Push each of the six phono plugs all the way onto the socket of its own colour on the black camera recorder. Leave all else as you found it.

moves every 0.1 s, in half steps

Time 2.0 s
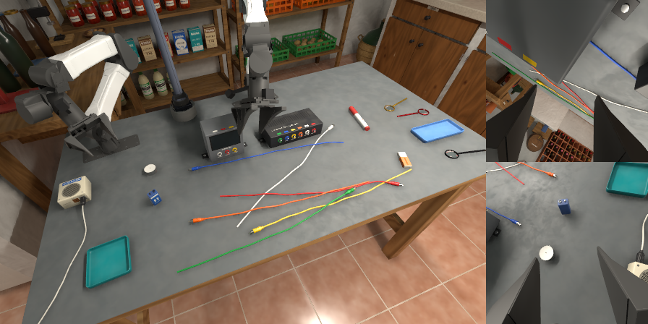C547 R396615373558571461436510424075 L498623392494580440577542549075

hold
L501502482497492504500
L502504454490480510500
L502504421480466519500
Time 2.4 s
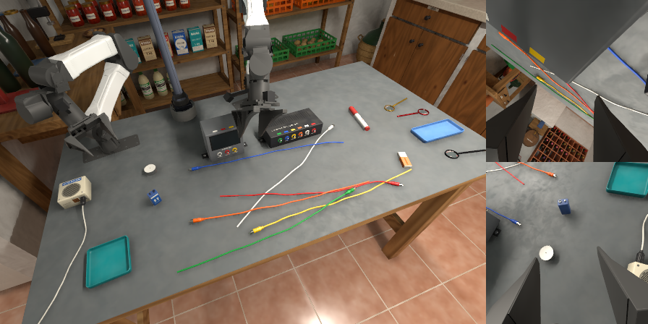C547 R396615373558571461436510424075 L498623387496577436571547553075

L502504397469456525460
L507504379466448533460
L508506365471444539460
L506512361486442544475
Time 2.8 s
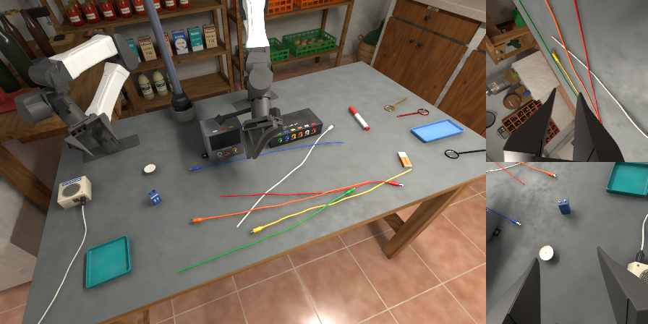C547 R396615373558571461436510424075 L499624364505563423537571560022

L502520362506442546500
L500526364527440543500
L501532370546440539500
L500544394552444529500
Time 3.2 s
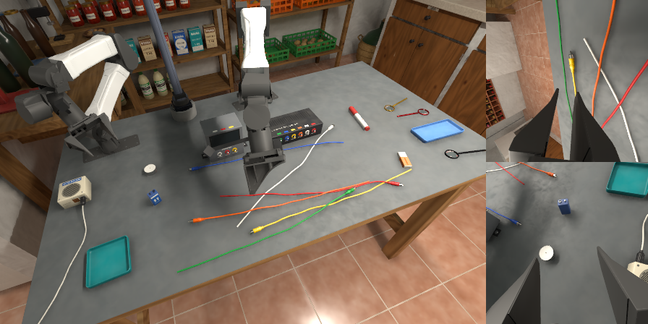C547 R396615373558571461436510424075 L499627340513576436497565576022

L500558431549452521500
L501564462540464513500
L504558476527472507500
L504542487516482503500
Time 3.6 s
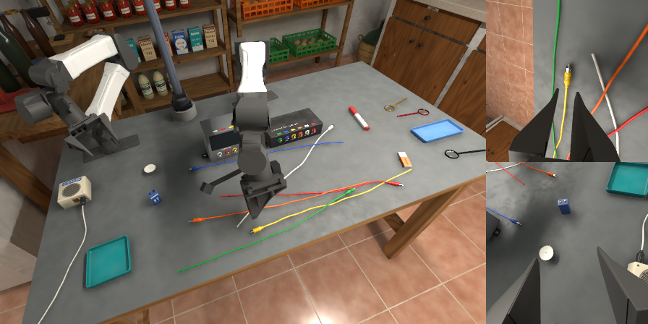C547 R396615373558571461436510424075 L500639330518591463468541585022

hold
hold
hold
L506518489501506494500
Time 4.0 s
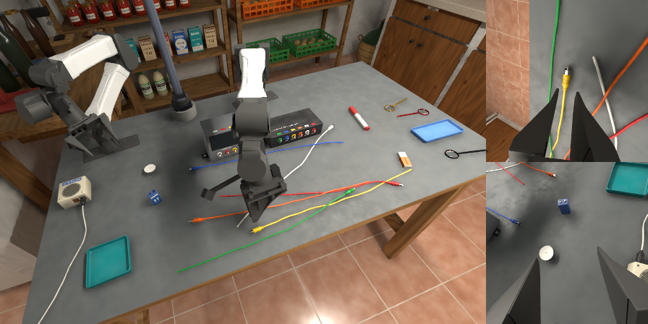C547 R396615373558571461436510424075 L500640329518592465467540585022

L514534480504510489500
L511536482504510491500
L506526489
L503518494
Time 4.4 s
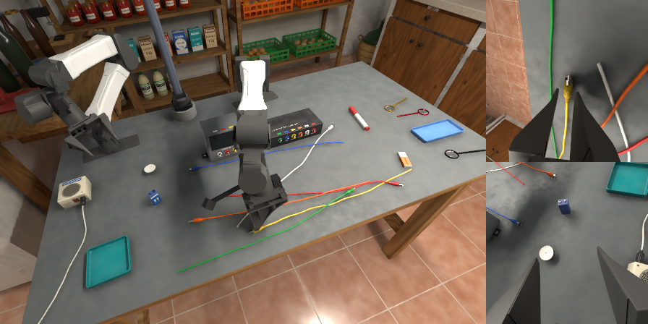C547 R396615373558571461436510424075 L502646326521591465473540588022

L503512494
hold
hold
hold
L504502501500500498493
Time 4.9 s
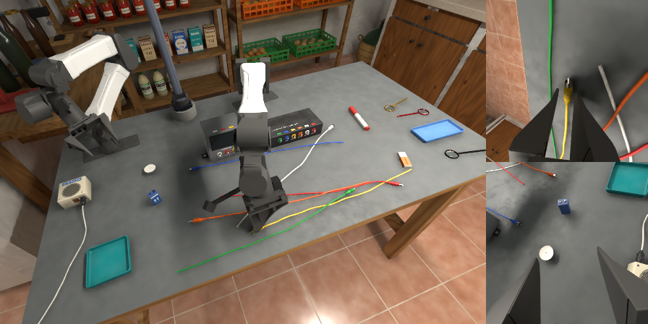C547 R396615373558571461436510424075 L502647326521591465473540588022

L504504501503498496500
L504508499
L504508499
L500506498
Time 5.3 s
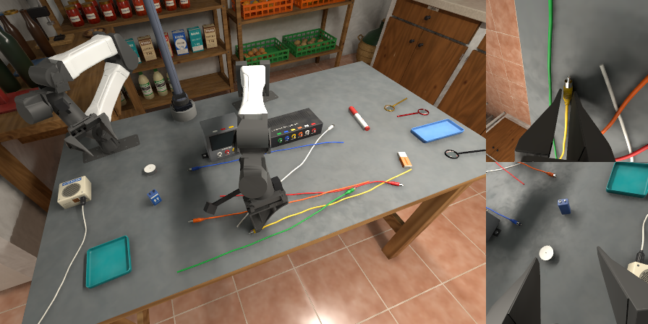C547 R396615373558571461436510424075 L502648326522591466473539588015

L502506498500500500500
hold
hold
hold
L500504500500500500485
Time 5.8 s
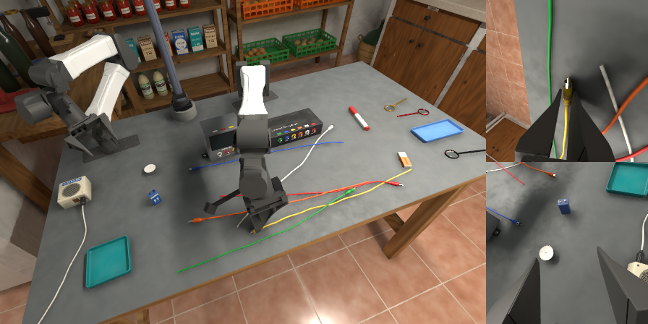C547 R396615373558571461436510424075 L502648326522591466473539588015

hold
L502506502
hold
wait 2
L500504502500500500510
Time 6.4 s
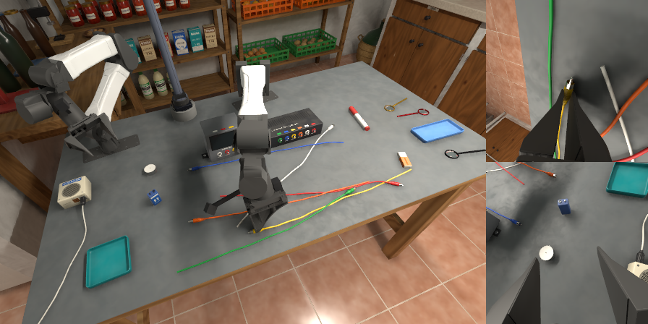C547 R396615373558571461436510424075 L502648325522591466473540588010

L500504502500500500505
L501508506
hold
L499506506503504505500
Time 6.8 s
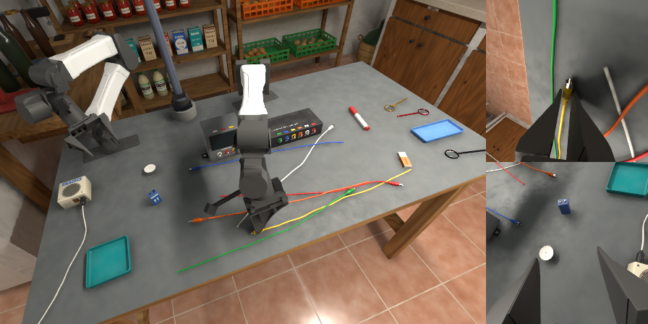C547 R396615373558571461436510424075 L502648325523591465472541587015

L499506506502506511500
L497506506503510517500
L497508506502512521500
L497506506501510516500
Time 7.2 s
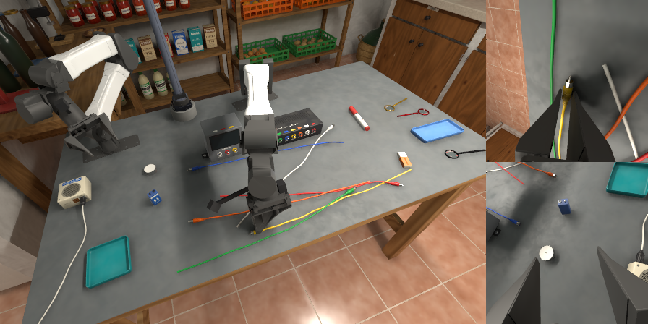C547 R396615373558571461436510424075 L503648325514592464473539588015

hold
hold
L501510504
L501512504504502501485
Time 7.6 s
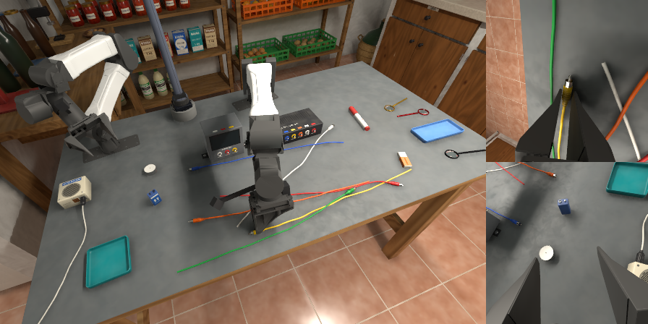C547 R396615373558571461436510423075 L502648325508592463473538589015

hold
hold
L501510504502500498500
hold
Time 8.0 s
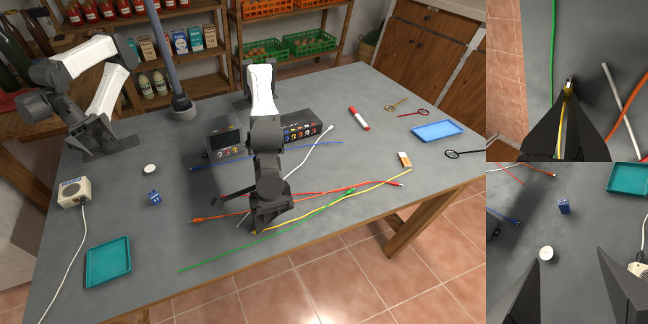C547 R396615373558571461436510424075 L502648325507593463473538589010

hold
L504486511501508494500
L509460516496516489500
L514434525485526481500
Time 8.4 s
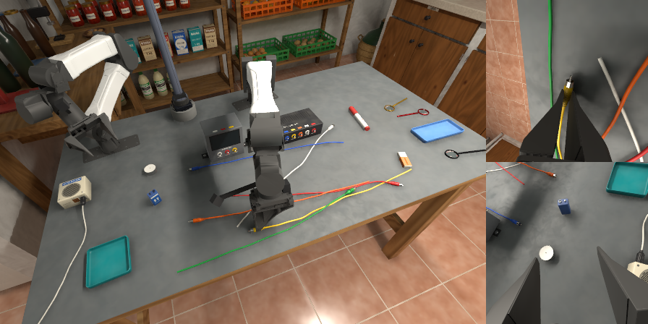C547 R396615373558571461436510424075 L503645326508592462479539590010

L521420532474532473500
L536424551466536461500
L550438574463536455500
L566456597469534448500
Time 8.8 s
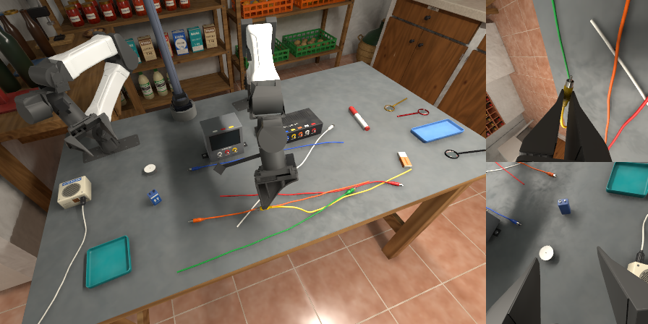C547 R396615373558571461436510424075 L509631335517579441509558581010

L574470611482532444500
L577484617504530444500
L575494615524528447500
L570502608542526457500
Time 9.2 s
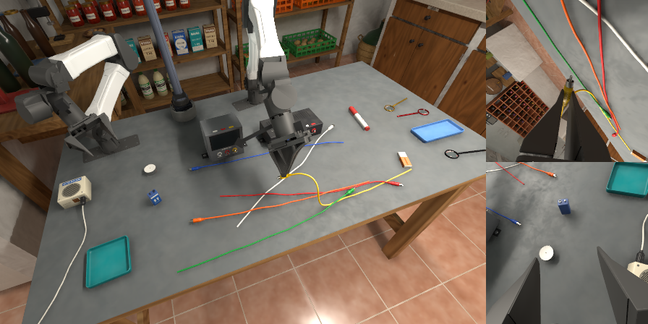C547 R396615373558571461436510424075 L521627353528569434541554574010

L564508599555526467500
L553512591563526477500
L546512583566524483500
L543516579567524490500
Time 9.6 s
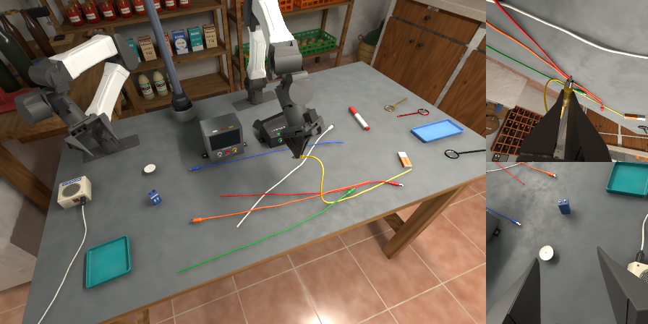C547 R396615373558571461436510424075 L534629373535585459564511576010

L537522576568526494500
L529532568567530500500
L521540563564530503500
L515544555558530506500
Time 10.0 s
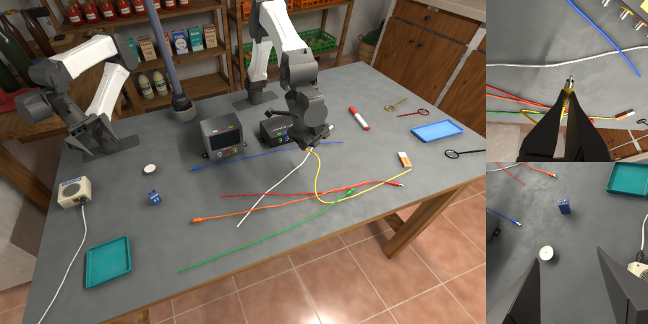C547 R396615373558571461436510423075 L539634386531595493577479561010

L509542552550530507500
L501534549538526505500
L494524544524518502500
L493512537512510502500
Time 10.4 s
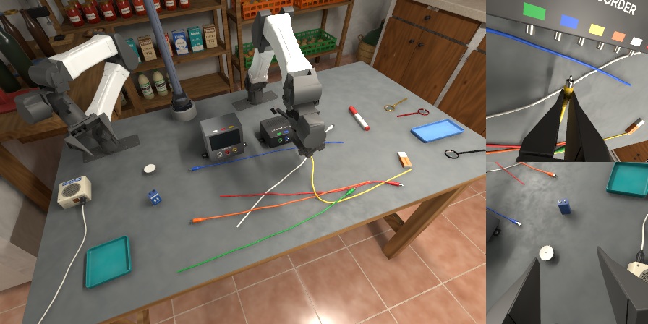C547 R396615373558571461436510424075 L540641395529595513586468540010

L493504529506506501500
L495500517
hold
L500500502
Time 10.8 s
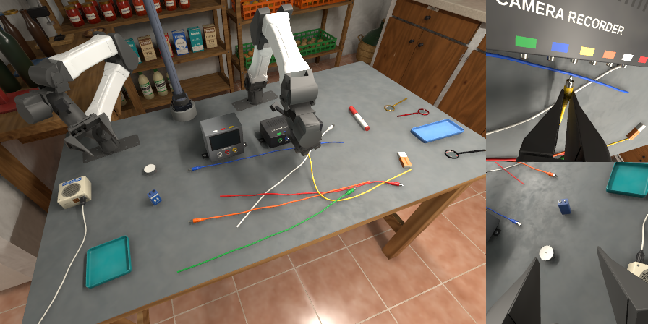C547 R396615373558571461436510424075 L539642399528595515587468537010

hold
L500500502
L499504506498502500500
L498508510
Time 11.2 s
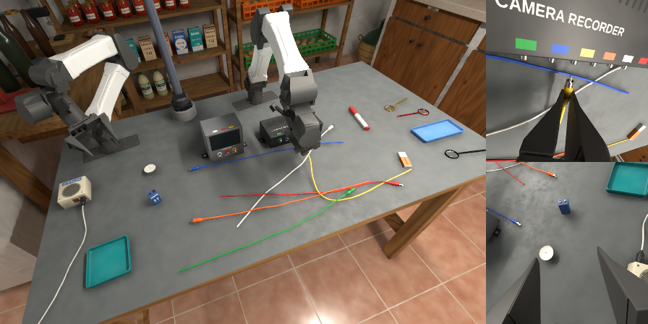C547 R396615373558571461436510424075 L538642400528595515587468537010

L498506512498502498500
L496502511
hold
hold
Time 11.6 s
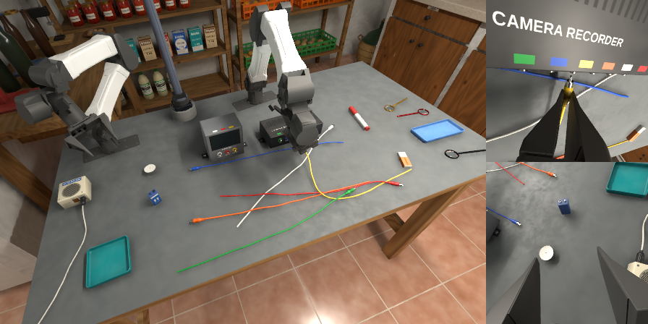C547 R396615373558571461436510424075 L538643401529595514587468537010

hold
L499498506
L498498512502500500500
L490494531509500504500
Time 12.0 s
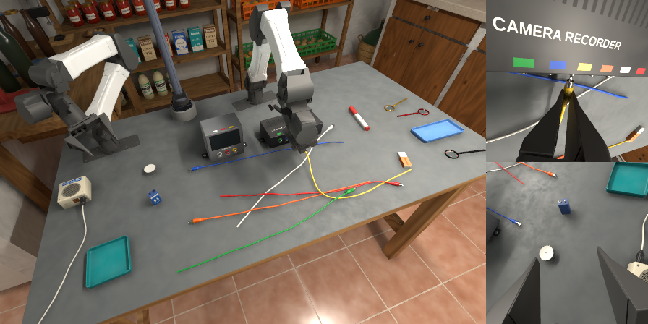C547 R396615373558571461436510424075 L538643403529595514587468537010

L484490544515500505500
L484488544517500505500
L485488540
hold
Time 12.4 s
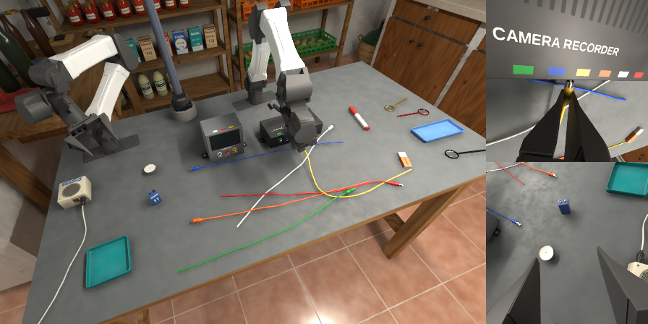C547 R396615373558571461436510424075 L537643404529595514587467536010

hold
L477480571532500512500
L465468605546500518500
L452448646567500524500
L440428678584500529500
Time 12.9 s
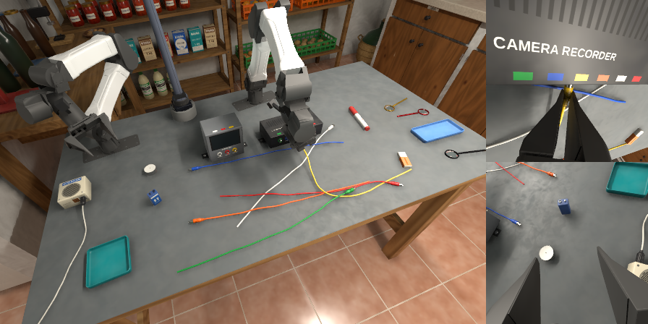C547 R396615373558571461436510424075 L536643406528595516588468536010

L441422683586500530500
L445426671582498529500
L457444628561500521500
L468466580538500513500
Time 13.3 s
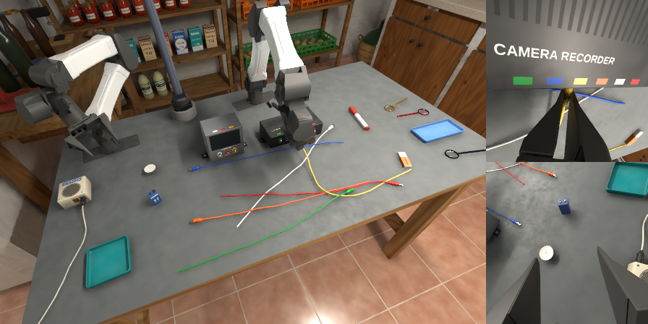C547 R396615373558571461436510424075 L536643407528595517588468535010

L486486532515500505500
L500498486494500499500
L502502478490500498500
hold
L501500484
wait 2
L499500492496500499500
L498498498498500500511
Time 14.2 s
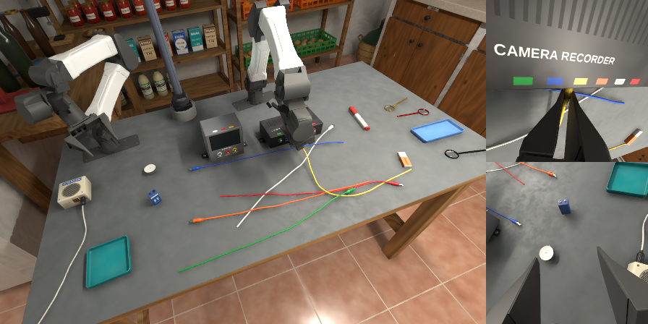C547 R396615373558571461436510424075 L536643406529595514587467536010

L498498500
L498500498
hold
L500500498500500500500
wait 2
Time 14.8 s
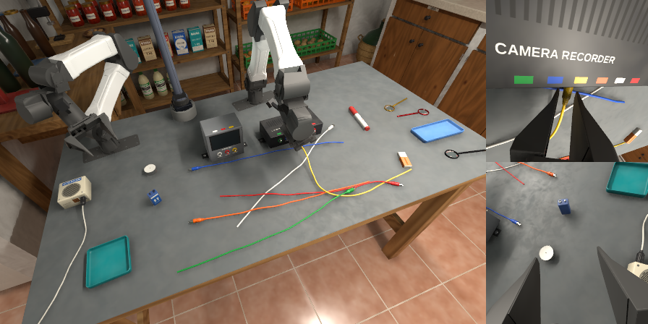C547 R396615373558571461436510424075 L536643405529595514587468539021

hold
R508502501493486505500 L503482496497504504500
R518506501484470511500 L507462495493510505500
R526508503470454519500 L513452496483520505500
R530510501459444525460 L520454502471530503500
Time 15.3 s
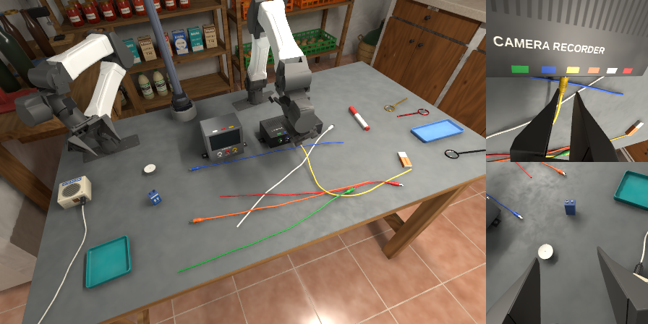C547 R398616374560571464450498413075 L538637405528596507590471532021

R534510502448436527460 L532458512456540496500
R536510502442434528461 L545464522445548488500
R538510503441432526500 L560472537443554476500
R540510503439432526500 L571480547451560467500
